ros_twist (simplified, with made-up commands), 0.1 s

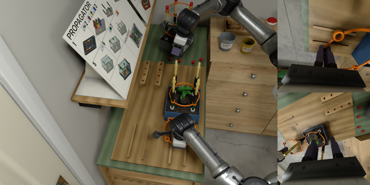R 536 -313 343, 22 -8 -97, -41 -91 -2, 38. L 580 76 129, 0 0 -100, -26 -97 0, 7. Base. Camera 726 545 1093, 1 -63 -77, -100 7 -7

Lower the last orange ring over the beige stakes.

right_twist: {linear: {x: -0.026, y: -0.189, z: -0.141}, angular: {x: 0.15, y: 0.14, z: -0.63}}
right_gripper: {position: 0.038}
left_twist: {linear: {x: -0.026, y: -0.069, z: 0.226}, angular: {x: 0.00, y: 0.00, z: 0.00}}
left_gripper: {position: 0.000}
cmd_vel: {linear: {x: 0.000, y: 0.000}, angular: {z: 0.00}}
